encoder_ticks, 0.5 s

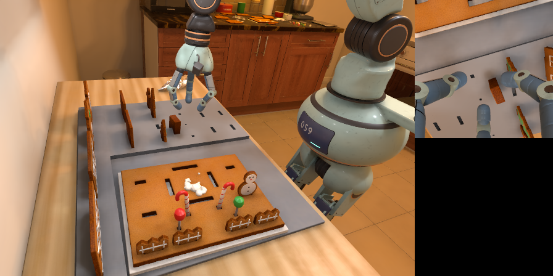R joints 9 28 106 7 38 32, 493 -66 147, 7 5 -100, 70 -72 2, 47, tips 0 -32 147, 27 15 146, -27 16 147. Torso joints 311. Base. Camera 706 514 447, -36 -75 -55, -92 37 10
2152,2367,3250,2123,2477,2408,47,0,-32,147,27,15,146,-27,16,147,311,0,0,2048

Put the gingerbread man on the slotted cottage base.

2285,2471,3055,2097,2596,2024,48,0,-32,147,27,15,146,-28,15,147,311,0,0,2048
